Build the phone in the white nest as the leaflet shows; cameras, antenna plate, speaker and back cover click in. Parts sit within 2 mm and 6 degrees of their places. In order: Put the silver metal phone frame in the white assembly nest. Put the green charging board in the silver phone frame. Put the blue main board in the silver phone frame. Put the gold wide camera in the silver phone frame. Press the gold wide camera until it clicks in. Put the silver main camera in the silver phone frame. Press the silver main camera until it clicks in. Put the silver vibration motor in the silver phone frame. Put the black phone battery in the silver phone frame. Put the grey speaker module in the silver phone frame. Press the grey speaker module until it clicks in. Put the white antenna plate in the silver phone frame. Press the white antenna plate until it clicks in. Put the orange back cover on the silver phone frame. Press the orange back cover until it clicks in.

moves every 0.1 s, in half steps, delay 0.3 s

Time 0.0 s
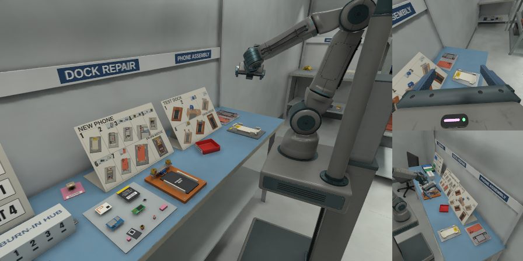C524 R568550538515548586597509478110e632487454

hold
R497508517499496498500
R493520545496490498500
R487534574495482496500
R483542592493476498500
R483548599492474496500
R485550602492474496500
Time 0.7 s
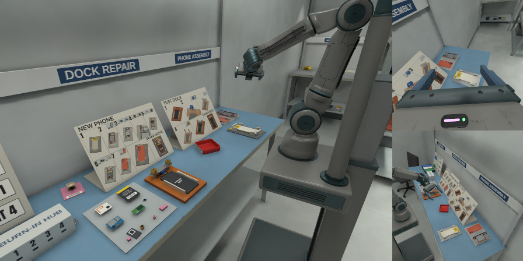C524 R567553544512549586598508482110e630486455

R484548603494474495500
R483548602495474496480
R483546602493474498500
R483548602492474496500
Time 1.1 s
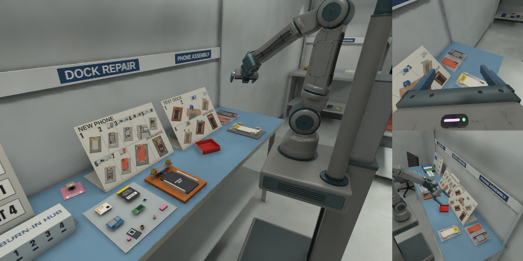C524 R563562564499553585600504498110e618484460

R485544595492476496500
R487540581494478495500
R490536571495482496500
R491534569493482498500
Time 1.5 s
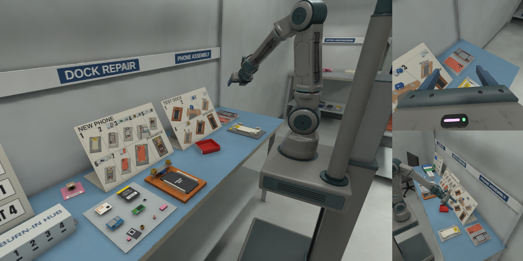C524 R560571584486557581599501516090e600485471

R487534571494482499500
R487534574496480498500
R487542581495478496500
R487550591493476498500
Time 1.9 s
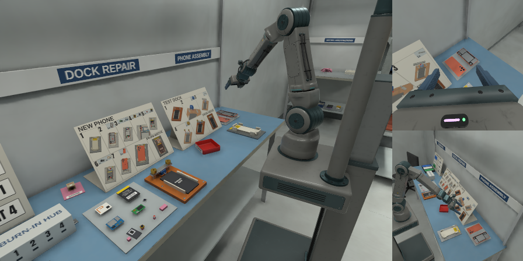C524 R557579599478561576596499529090e593489487

R489558594493474498500
R493562592493474497500
R496568587493474497500e532580602
R497574584492474496500
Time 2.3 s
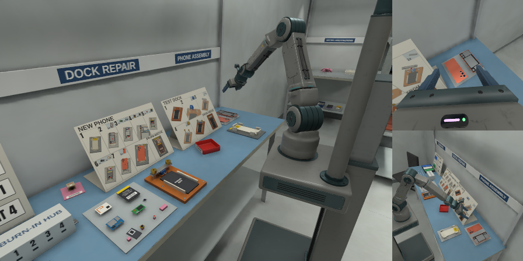C524 R555588616469565569590498543090e601497507

R499578580493472498500e504590586
R502582578495474496500e494596581
R506584577495474496500e481602573
R505582575494474495500e468612568
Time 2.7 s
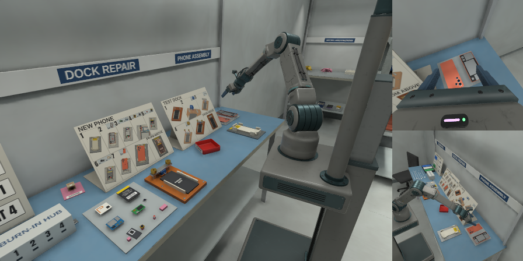C524 R555602633460570559581498558090e607512528

R506578572494476495500e465620560
R505572565495478496500e468626555
R503556552496484498500
R503540538497488500500
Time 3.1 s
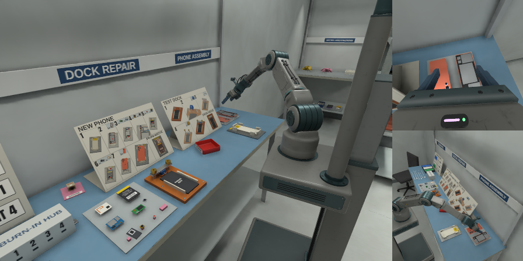C524 R556619649452574547570499572090e603533543

R503520520500494500500
hold
hold
R500498500
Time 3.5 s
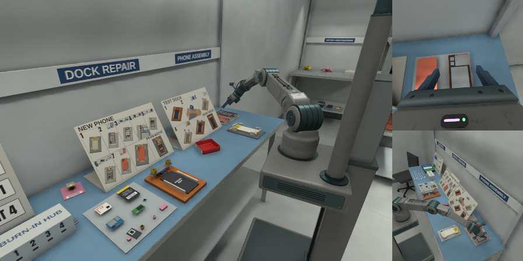C524 R557629658449576539561500579090e599555552

hold
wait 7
R500524500
R500550497
R500568497
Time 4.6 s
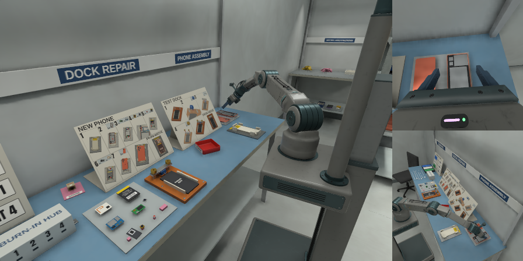C524 R557630659449576540561500579090e599558552

R502560499502502499500
R502540499
R500522500
R500508500
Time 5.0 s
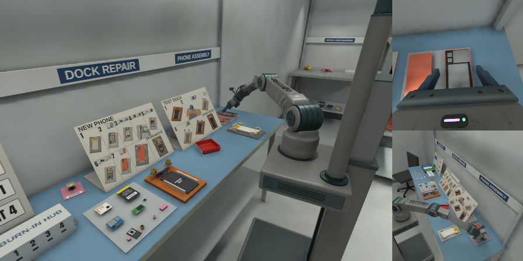C524 R557639658449576540561500579090e599563553

R500506500
hold
R500500500500500500460
R500500500500500500460
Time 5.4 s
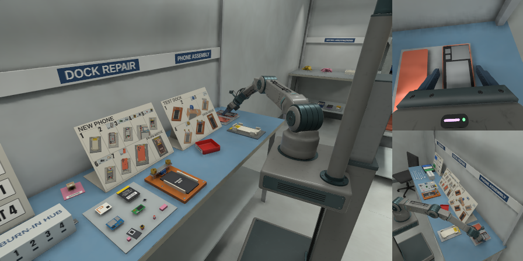C524 R557644658449576540561499579090e599566554

R500500500500500500460
R500500500500500500490
R500500500500500500490
R499500498500500500490
hold
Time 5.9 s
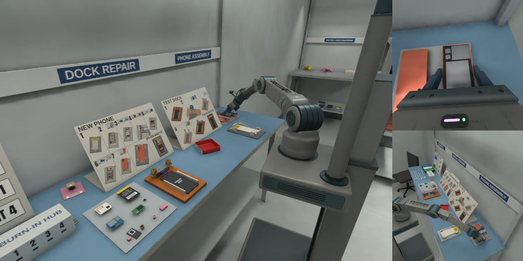C524 R557644658449576540562499579075e599567554

hold
R500500500
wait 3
R502470499
R502442493
R510436466
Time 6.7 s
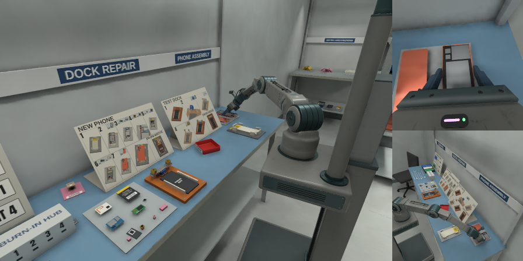C524 R557644658449576540561499579075e599566554

R519460431
R528482406e556384464
R531492393
R530500389
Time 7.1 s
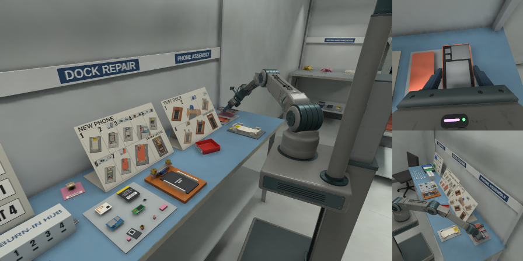C524 R558635654449576541562499579075e599557552

R530500389
R529502390
R530502392
R530502392
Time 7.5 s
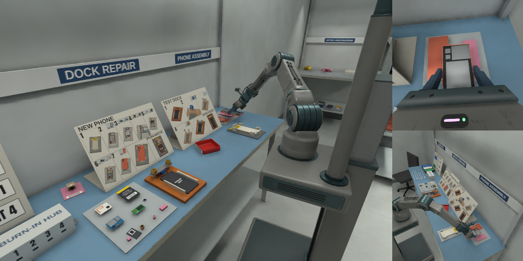C524 R564634633450576541562498579075e612536545

R533502392
R533504392
R531504393
R527502398
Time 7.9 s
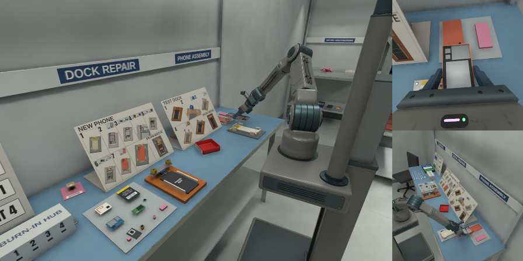C524 R571634611450576541562498579075e629526537

R525500408
R519500427
R514500448
R509500471
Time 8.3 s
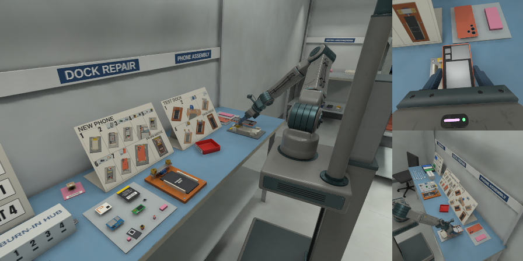C524 R577635591450577541562498579075e652528528

hold
hold
hold
R500500500
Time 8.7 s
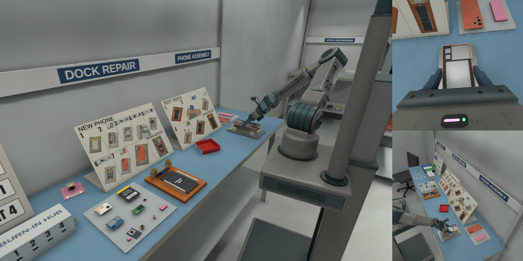C524 R580635581450576541562499579075e663531522

hold
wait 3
R500508500e495502506
R498518501499500498500e497512512
R498524501e505524514
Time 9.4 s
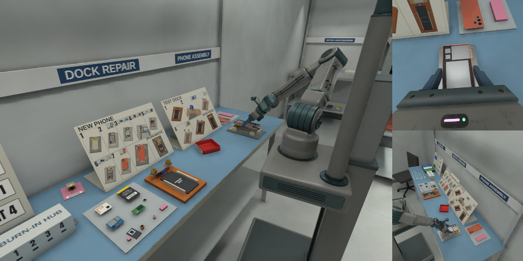C524 R580635581450577540562499579075e663531522

R500528500e512534513
R500526500e515536511
R500526500e513532511
R500520500e506522508
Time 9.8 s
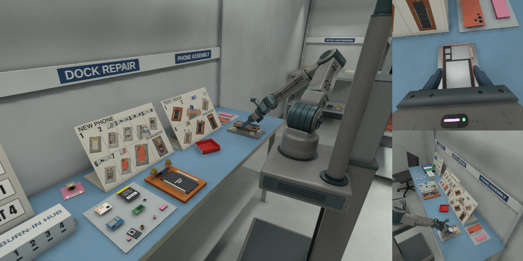C524 R579638581450577540562499579075e663533524

R500514500e502514506
Re501508502
hold
hold
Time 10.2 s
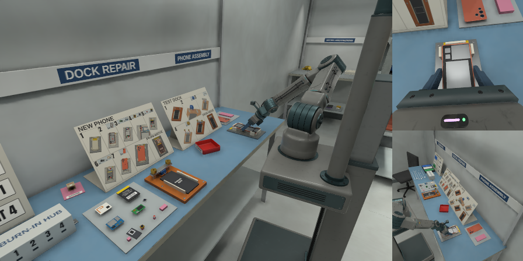C524 R580643581451577540562499579076e666539526

hold
hold
hold
hold
R498504501500500500510
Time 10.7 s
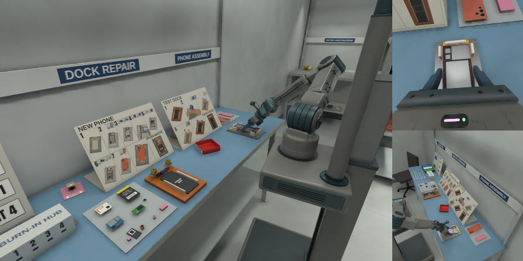C524 R580644581451577540562499579075e666539526

R498504501500500500506
hold
hold
hold
hold
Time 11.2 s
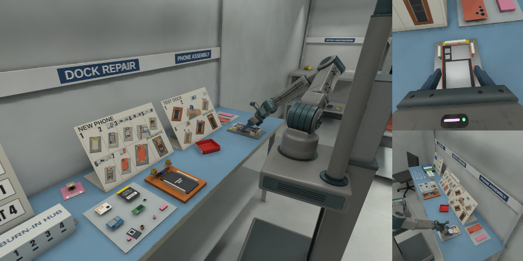C524 R579644582450577540562499579081e666540526

R502468499
R496436495
R479424478500492497500
R455438456498482497500
R435464434495472494500
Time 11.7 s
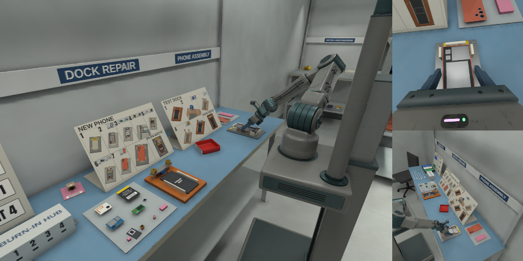C524 R580640582450577540562499579081e665538526

R421486419496468491500
R414498409496464491500
R416500408496464491500
R417500410497466492500
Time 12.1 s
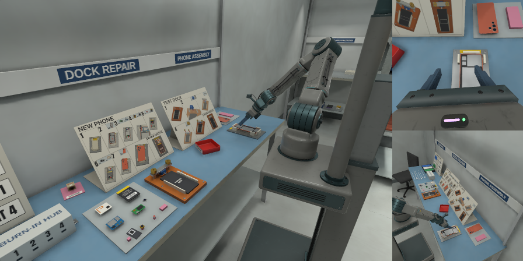C524 R570630572448579532551498586081e652520521

R417500410497468492500
R419500408495470494500
R419500408498472494479
R420500407498474494500
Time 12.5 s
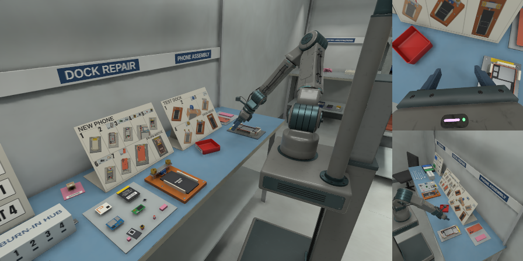C524 R552630553447583518528498596081e636512522

R421500409499476496500
R421500409499478496500
R422500406499480496500
R423500408499486498500
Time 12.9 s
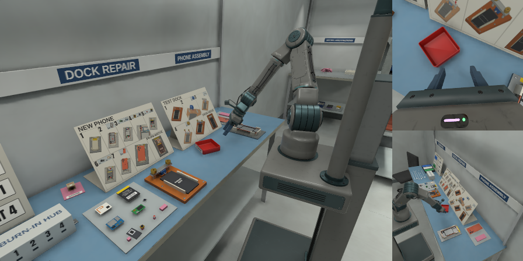C524 R536630535449586506510499600060e620509523

R422500406500490500500
R426500408500492500500
R425498406500492500500
R425498404500494503500
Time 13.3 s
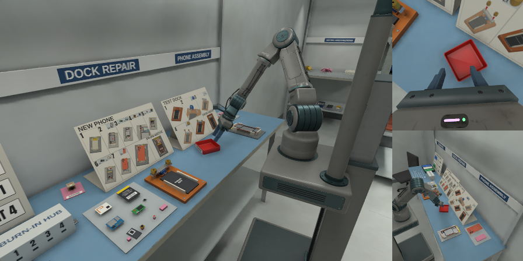C524 R520630516450587500498499600060e604509524

R428498404
R429498406499502506500
R428498404499508506500
R429500406500510507500
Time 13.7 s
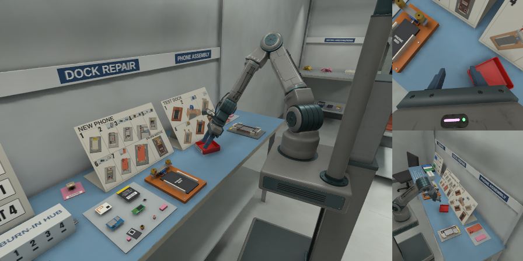C524 R505630497449586497493499600060e589513526

R429498403500510507500
R431498402501514509500e400544469
R432498403500518510500
R432498403501522512500
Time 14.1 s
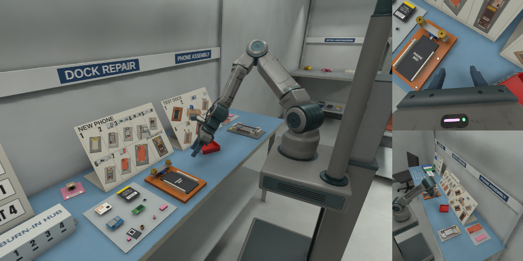C524 R490630478446584500498499600060e571521525

R434498402502524513500e398540428
R435498401502524513500e403542417
R437498403502526513500e410542407
R438498404502528513500e418540394
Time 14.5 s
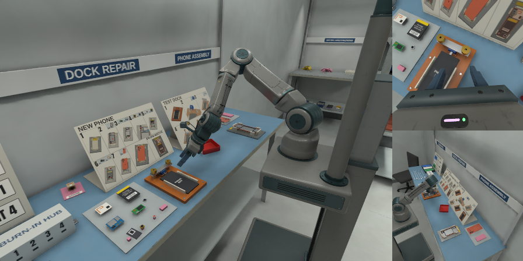C524 R477629458441580508511499599060e551529516

R438498401505530514500e424542385
R439498403506532515500e431546375
R439498403508534514500e441550365
R439498403508536514500e452554359
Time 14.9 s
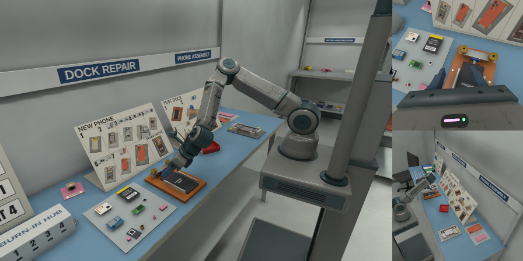C524 R464629438437575520530500595060e533537497

R442496404508536514500e464560355
R448500412508534514500e476562359
R455504421508530514500e489564372
R468516446504520509500
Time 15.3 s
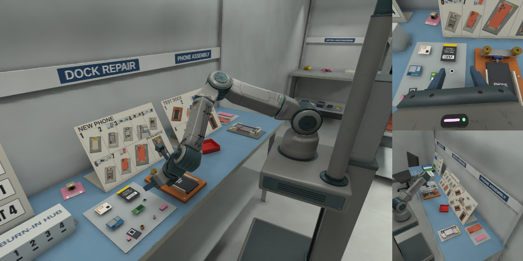C524 R452628418437567539552499585060e521547471

R480524470502508506500
R490520493
hold
hold
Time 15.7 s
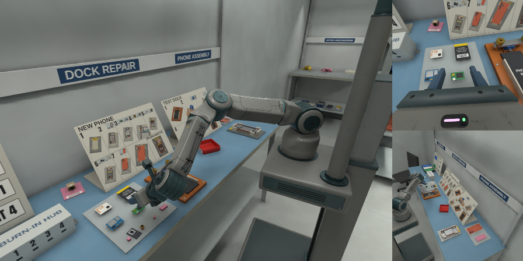C524 R445630405441561552566500575060e517560446

hold
hold
hold
hold
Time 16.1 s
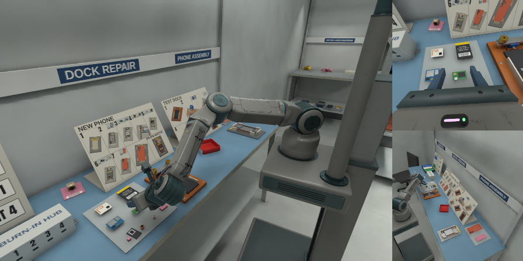C524 R443632404440560553567501575060e517562443

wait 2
R501520502499496498500
R500540503499494498500
R499552506499490498500
R498548504500490500500e495522511
R500534503e497518510
R501522502e497516500
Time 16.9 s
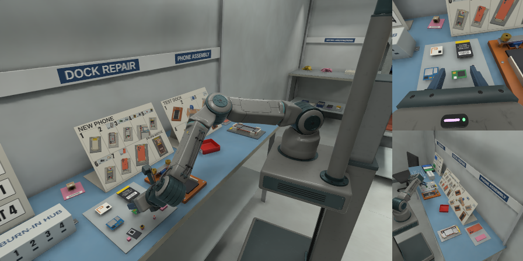C524 R443635404440561551565501576060e517563444

R500508500e499508498
hold
R500500500
R500500500500500500460
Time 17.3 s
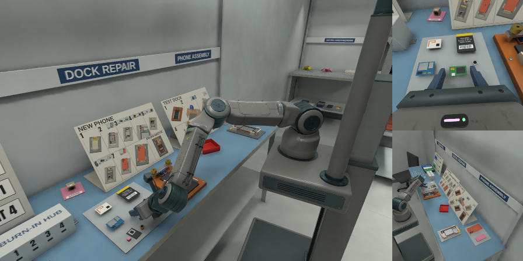C524 R443643405437561548561500579060e516567445

R500500500500500500460
R501500502500500500460
R501500502500500500490
R500500500500500500490
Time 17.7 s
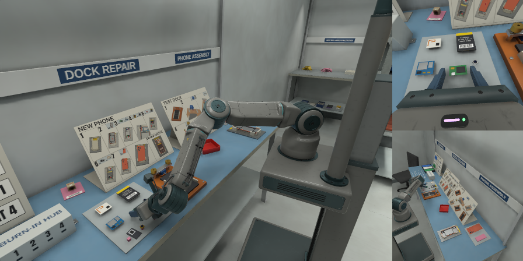C524 R443644404437561548561500579051e516568445

R500500500500500500490
hold
hold
hold
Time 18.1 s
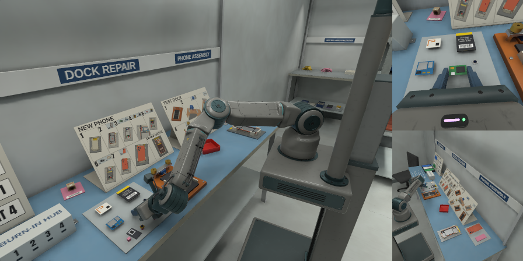C524 R443644405437561549561500579045e516568445

hold
R500468500
R501436504500498500500
R510418520499492498500e506436545
R525430541498486494500
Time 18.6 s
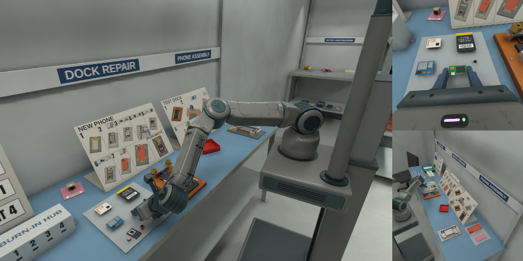C524 R443644404437561549561500579045e516568445

R539458568496478491500
R550482585495472489500e523432627
R558500596493468488500e531442638
R559502598493466488500e543446637
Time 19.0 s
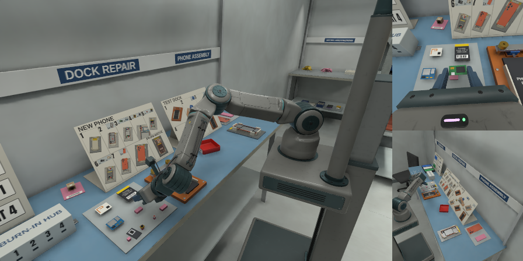C524 R446629410435563543556500583045e517556453

R561502597495464486500e554448632
R562502596495466486500e565452626
R562502596496470488500e572456616
R565502596496474488500e578458604
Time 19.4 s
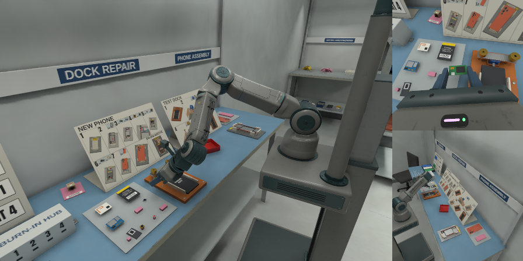C524 R457629428433569526536500593045e523543479

R564502595499474488500e584460595
R564502595499474488500e591460585
R567502595499474488500e597460575
R568500594499476488500e601456565
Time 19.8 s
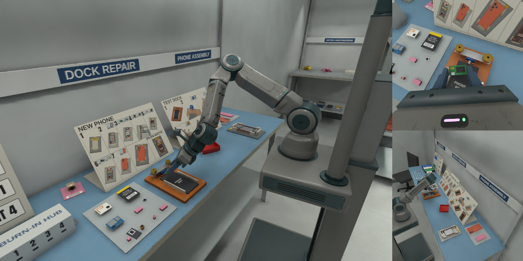C524 R470629448435575511516500599045e537534503

R570500593499482488500e599458551
R570502593499486488500
R573502593500490490500
R574500592501490492500
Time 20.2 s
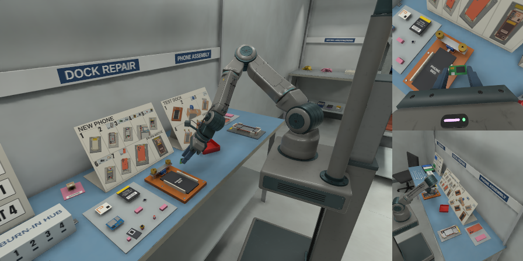C524 R483629467440580500498499600045e556526518

R576500591501490492500
R576500588500492490500
R576502588500498493500
R578502587500504493500
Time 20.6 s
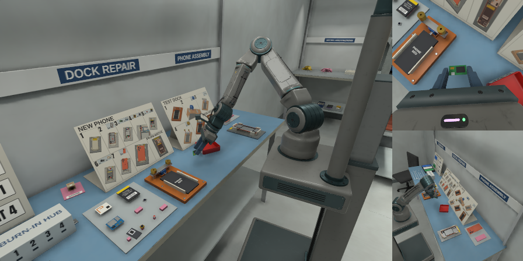C524 R498630485445584496490499600045e576517524

R582502586501506494500
R582500586501508494500
R586500584501510494500
R584500582500510493500
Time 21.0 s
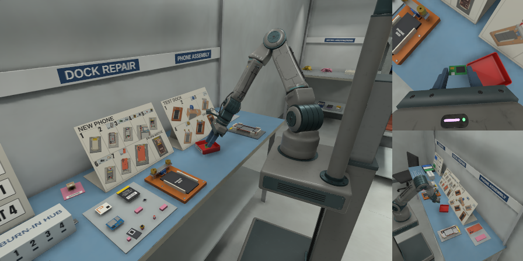C524 R514630503450586495489500599045e592509522

R586500581501514494500
R586500581501518494500
R589502579500522497500
R589502579500524497500
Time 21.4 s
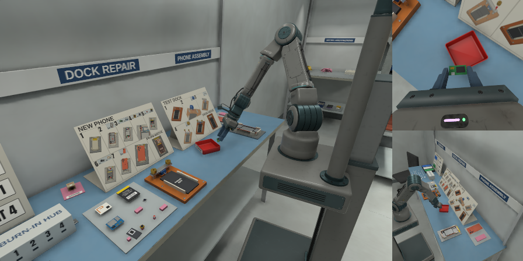C524 R531630520453588498496500600045e604504518

R591502577500524497500
R591500577499524496500
R591500577500526497500
R592500576499530498500
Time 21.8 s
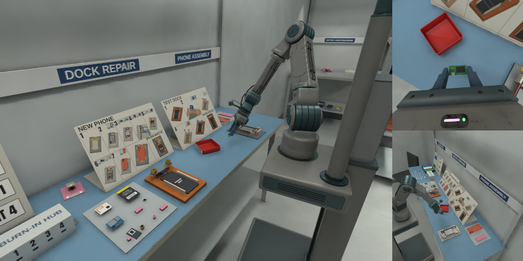C524 R549630536455589506511499599045e615502516

R594500575499532498500
R594500575499534498500
R593500573500534497500
R595502572500534500500
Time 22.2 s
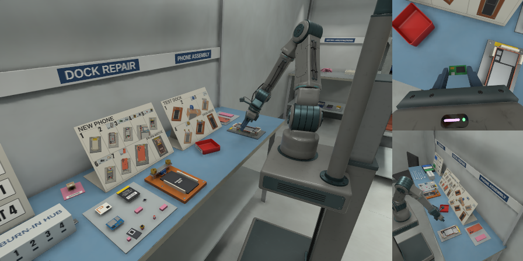C524 R568630551458590513530500596045e622501513

R588510567500532500500
R576518556500528500500
R547530537500518497500
R523536518
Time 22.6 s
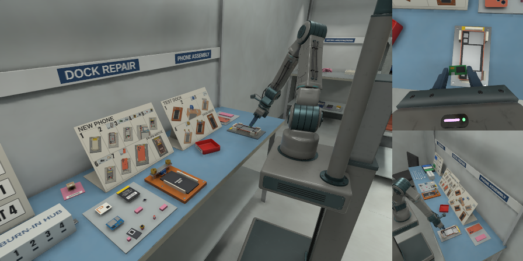C524 R587630566462590522551500586045e627501512

R506526505
R501510502
hold
hold
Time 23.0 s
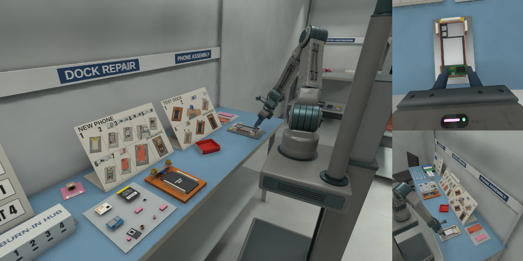C524 R596636573466590526560500580045e632506517

hold
hold
hold
hold
R500510497
